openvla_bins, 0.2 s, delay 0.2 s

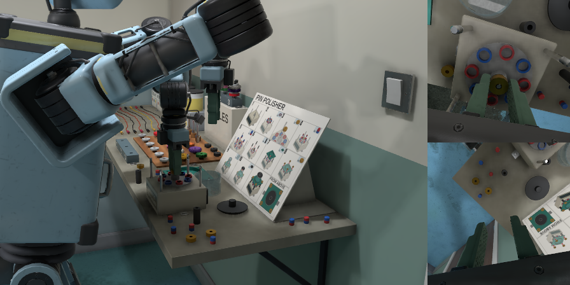R 1 -60 1100, -1 96 27, 15 -27 95, 33. L -108 73 1309, 0 96 27, 40 25 -88, 25. Base. Camera 529, 1 -96 -27

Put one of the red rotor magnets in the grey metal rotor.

128 128 128 128 128 128 77 128 128 128 128 155 137 43 128 128 128
